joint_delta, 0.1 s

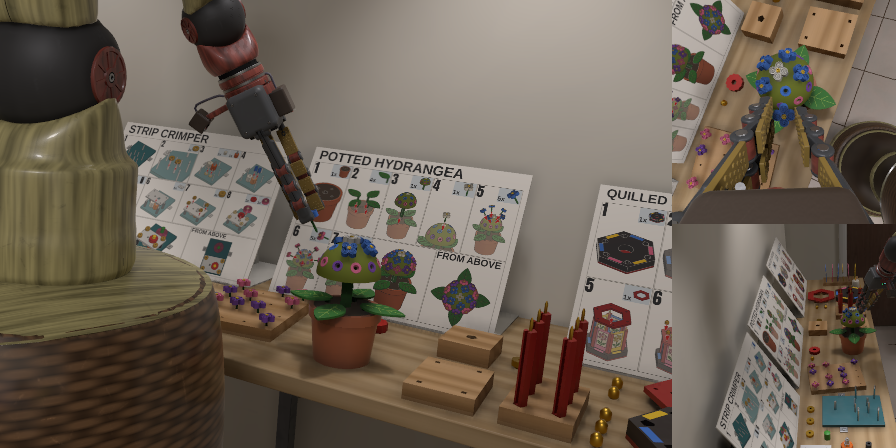R joints -32 -13 39 123 -59 31 130, 435 108 224, 43 -26 -87, -70 -70 -14, 23. Torso joints 259. Base. Camera -255 -707 412, 67 72 -19, 74 -66 8

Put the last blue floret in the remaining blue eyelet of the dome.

R516487542487427496544498 B500500500
